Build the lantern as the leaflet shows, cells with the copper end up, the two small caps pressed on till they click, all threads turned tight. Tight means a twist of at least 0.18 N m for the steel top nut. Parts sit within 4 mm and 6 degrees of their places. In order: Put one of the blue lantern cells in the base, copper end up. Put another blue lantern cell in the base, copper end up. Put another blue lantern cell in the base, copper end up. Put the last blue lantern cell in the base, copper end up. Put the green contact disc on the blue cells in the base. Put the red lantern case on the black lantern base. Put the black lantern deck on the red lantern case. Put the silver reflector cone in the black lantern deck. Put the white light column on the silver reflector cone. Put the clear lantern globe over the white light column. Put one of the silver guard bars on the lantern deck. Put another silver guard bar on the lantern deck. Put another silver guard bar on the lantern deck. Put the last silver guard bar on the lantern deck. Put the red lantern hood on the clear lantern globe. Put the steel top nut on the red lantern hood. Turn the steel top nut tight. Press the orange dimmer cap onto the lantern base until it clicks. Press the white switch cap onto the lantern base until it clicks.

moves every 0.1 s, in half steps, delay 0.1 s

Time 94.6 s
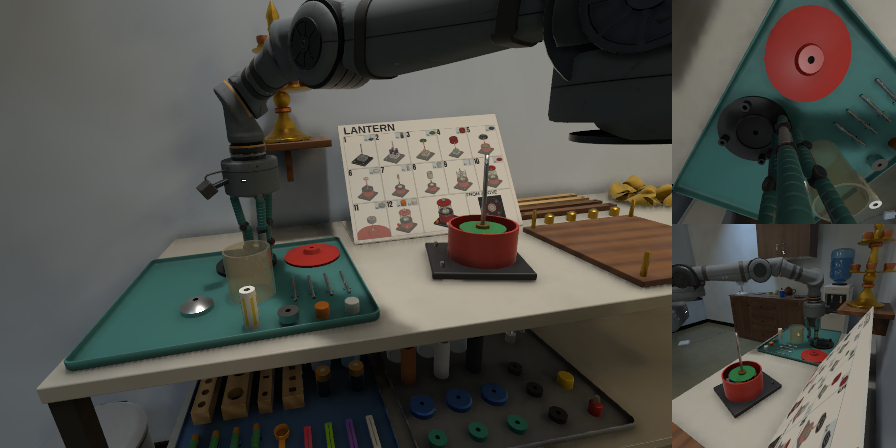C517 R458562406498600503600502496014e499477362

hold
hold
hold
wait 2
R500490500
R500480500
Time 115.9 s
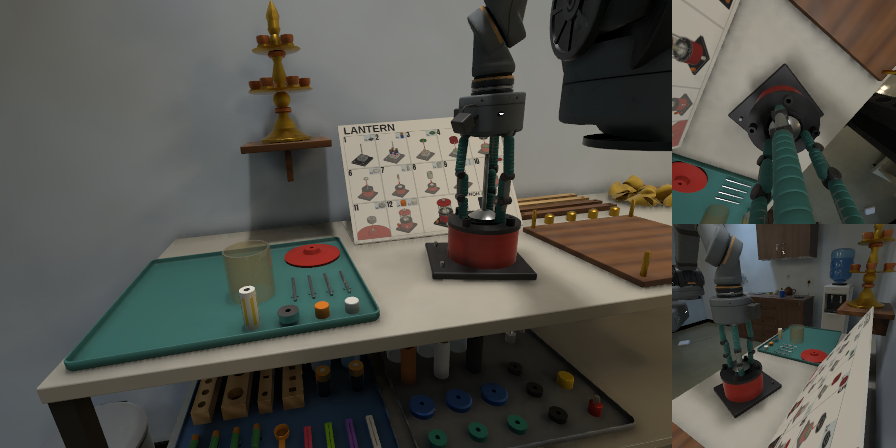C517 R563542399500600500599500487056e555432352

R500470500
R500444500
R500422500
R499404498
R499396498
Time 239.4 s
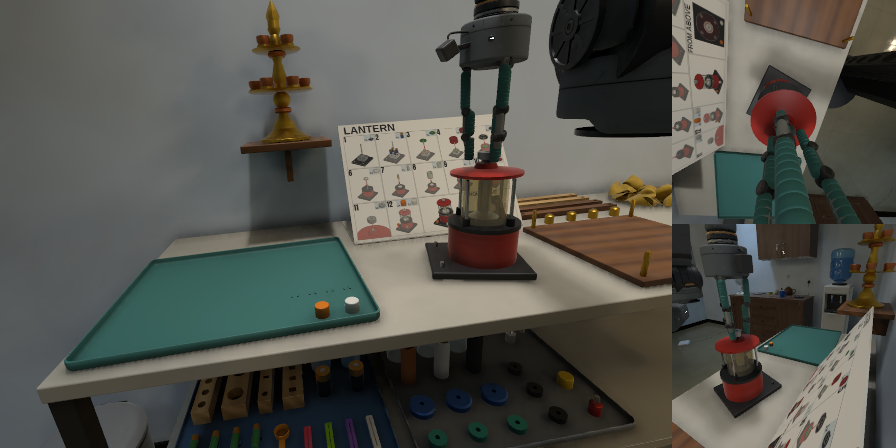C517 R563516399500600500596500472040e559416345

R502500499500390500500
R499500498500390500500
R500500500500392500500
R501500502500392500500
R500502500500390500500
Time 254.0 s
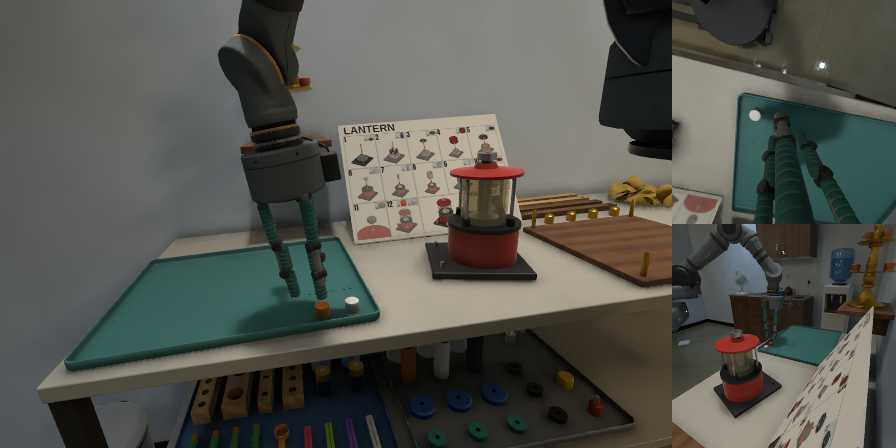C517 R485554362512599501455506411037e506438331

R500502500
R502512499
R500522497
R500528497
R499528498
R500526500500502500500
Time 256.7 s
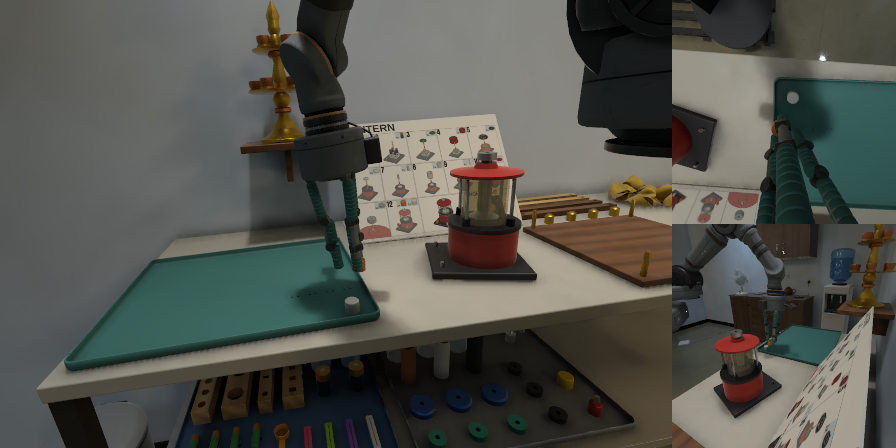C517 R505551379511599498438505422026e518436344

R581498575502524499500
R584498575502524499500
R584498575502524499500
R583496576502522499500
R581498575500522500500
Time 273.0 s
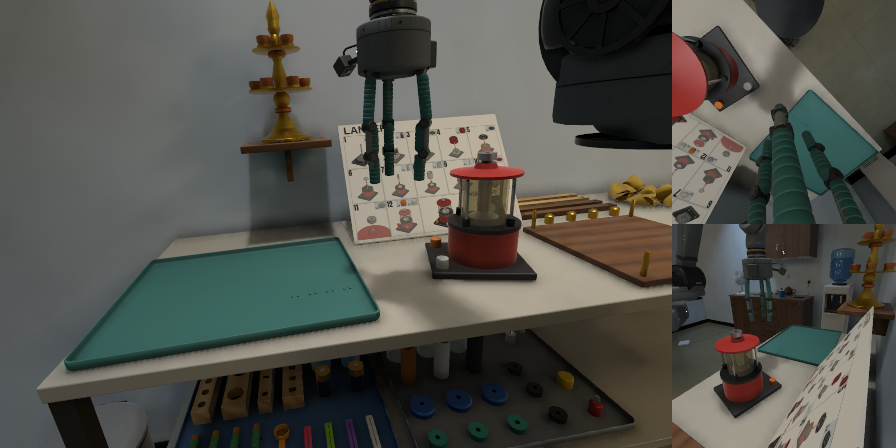C517 R520518380499600500503500400060e538417330

done
